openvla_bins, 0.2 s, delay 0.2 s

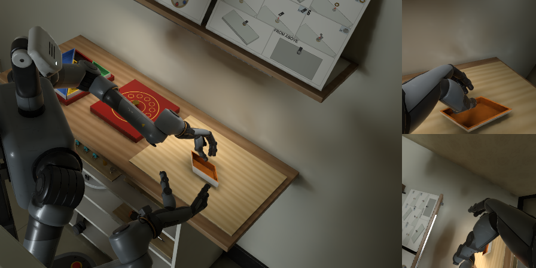R -43 127 1293, 13 -77 62, 91 35 24, 96, tips 17 -13 122, 29 106 123, 6 107 125, -18 107 121. L 28 77 1834, 32 88 35, -63 47 -62, 20, tips 17 -29 124, 25 -65 124, 6 -65 124, -13 -40 67. Base. Camera 1399, 12 -71 -69

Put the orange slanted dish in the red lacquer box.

128 128 128 128 128 128 255 128 128 128 128 128 128 128 128 128 128 128 128 127 132 131 128 128 128 54 128 128 128 128 128 128 128 128 128 128 128 128 128 128 128
